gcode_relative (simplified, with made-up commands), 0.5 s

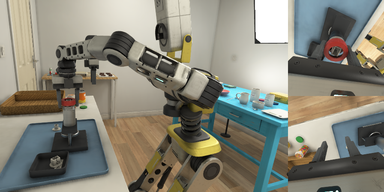R 368 -317 245, 0 0 -100, -4 100 0, 52. L 481 -94 187, 0 0 -100, -98 -20 0, 56. Base. Camera 419 710 431, -31 -92 -25, -95 31 6

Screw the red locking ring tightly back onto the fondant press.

T2 G91 G1 X-0.6 Y-0.9 Z-13.3 A0.0 B0.0 C0.0 S46.1
